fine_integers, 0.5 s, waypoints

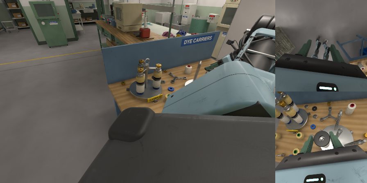R -5 -887 238, 66 -29 -69, -42 -91 -1, 55. L 398 253 317, 0 1 -100, 31 -95 -1, 64. Base. Head -66 38. Camera 123 -79 578, 32 -72 -61, -91 -41 0
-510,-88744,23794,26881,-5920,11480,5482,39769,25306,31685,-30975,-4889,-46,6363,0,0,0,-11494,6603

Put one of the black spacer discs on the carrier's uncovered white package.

-8,-88695,18965,26885,-5920,11480,4488,39778,25293,31677,-30972,-4886,-44,6363,1,-9,0,-11485,6604
